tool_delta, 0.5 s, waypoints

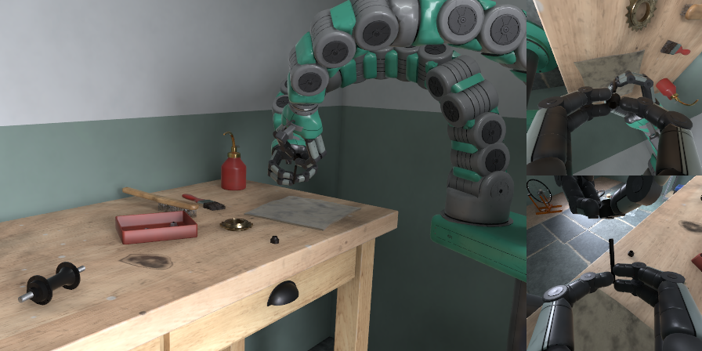R 76 247 1175, 5 57 -82, -100 0 -6, 0, tips 0 -9 129, 12 7 130, -12 7 130. L 80 189 1140, -2 82 57, -77 -37 51, 10, tips 0 15 129, 12 -12 131, -12 -12 131. Camera 357, 0 20 98, 100 -2 0

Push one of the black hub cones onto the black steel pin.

R500500500t500502500i500499499m500497498 L500501520506499499490t500498500i500503498m500503499
